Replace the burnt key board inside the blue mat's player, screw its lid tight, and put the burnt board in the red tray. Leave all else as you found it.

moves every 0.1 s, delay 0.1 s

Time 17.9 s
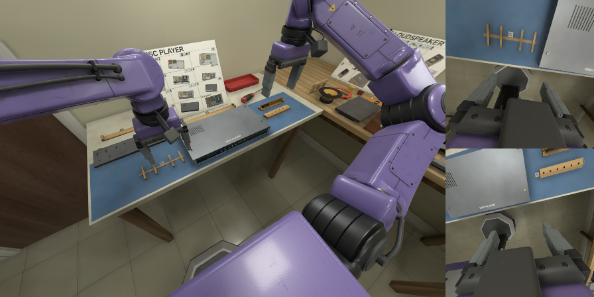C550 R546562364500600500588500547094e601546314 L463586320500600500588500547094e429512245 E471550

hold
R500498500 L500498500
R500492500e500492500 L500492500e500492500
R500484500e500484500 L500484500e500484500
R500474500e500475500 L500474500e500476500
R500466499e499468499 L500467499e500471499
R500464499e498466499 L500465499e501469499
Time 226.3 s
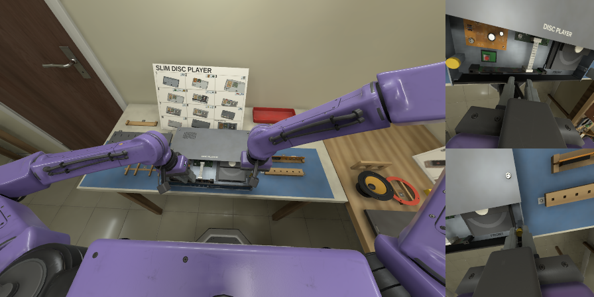C555 R528634313500600500600500492014e576517283 L471633310531595498595469493024e376575278 E502555

R500508500 L523494537502500528500
R501506501 L519501530502500523500
L511505518502500515500
L505506509
hold
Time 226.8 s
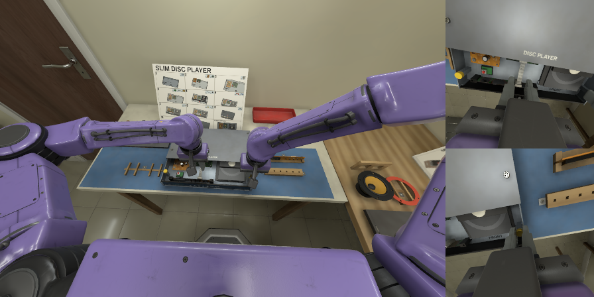C555 R528636313500600500600500493014e574518284 L478631321502600499600498493024e395568301 E502555

L500503501
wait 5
R500500499
hold
hold
hold
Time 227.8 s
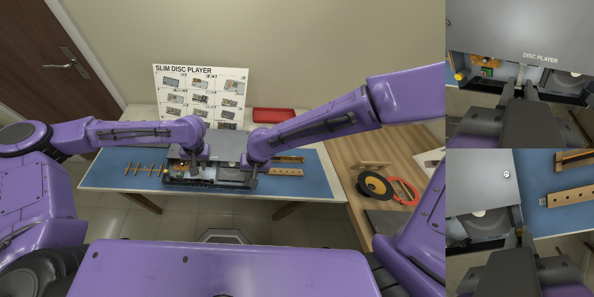C555 R528637313500600500600500493014e574518284 L478632322500600500600500493024e397567302 E502555

R500500499500500500510 L500500500500500500503
hold
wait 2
R500499500
R499494500
R497489499500500501500
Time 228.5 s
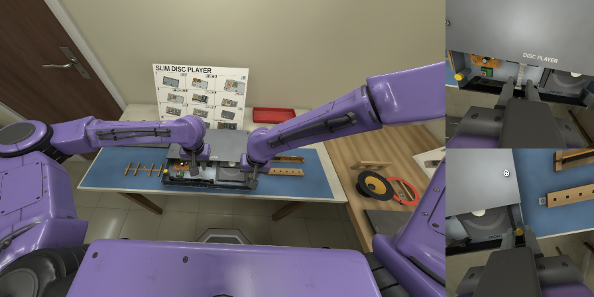C555 R528636313500600500600500493024e574518284 L478632322500600500600500493027e397567302 E502555

R487485496500500505500 L500503500
R475484492501500511500 L501506500e501506501
R457488487501500518500 L501512501e502511502
R443493483501500524500e510507506 L502517501
R439500482501500526500e503510512 L502520501
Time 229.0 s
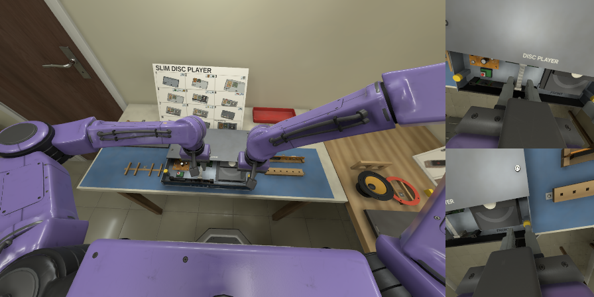C555 R522632311492600501599508493024e577517282 L478634322500600500600500493027e397568302 E502555

R444507484501500524500e496512514 L501520501
R459513488501500518500e489511514 L501516501
R474516492501500512500 L500511500
R487515495 L500506500
R495512498
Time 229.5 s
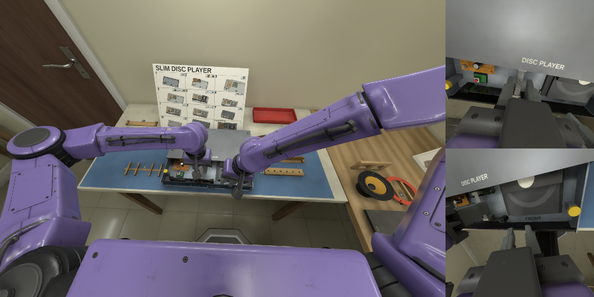C555 R503634306465594503594535493024e575520286 L479640322500600500600500493027e398573303 E502555

R498507499
L500501500
hold
hold
hold
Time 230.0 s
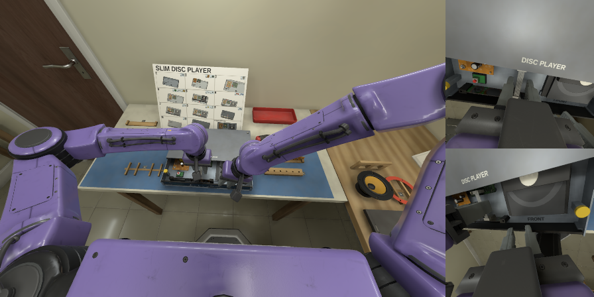C555 R502635306463593504593537493024e573520287 L479641322500600500600500493027e398573303 E502555

L499500501500500500473
L499500501
hold
hold
hold
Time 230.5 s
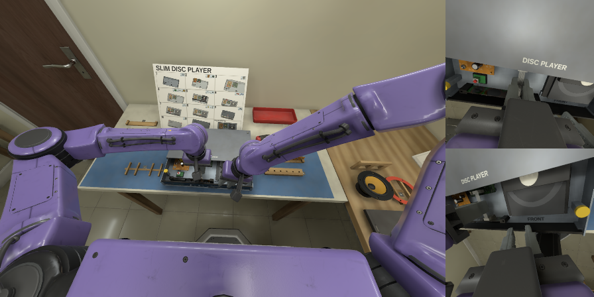C555 R502635306464593504593536493024e574520287 L479641322500600500600500493011e398573303 E502555

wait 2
L501499501
L501497501
L500494501
L500492500
L500488498
L498484496
